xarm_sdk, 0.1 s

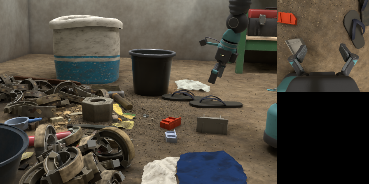R 535 62 159, 30 7 -95, 42 -91 7, 96. Camera -330 1169 430, 75 -63 -23, -64 -77 3
arm.set_servo_cartesian([535.5, 61.6, 158.7, 176.0, -17.2, 26.1])
arm.set_gripper_position(850)

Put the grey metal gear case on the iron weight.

arm.set_servo_cartesian([491.5, 93.1, 138.6, 177.4, -22.8, 31.6])
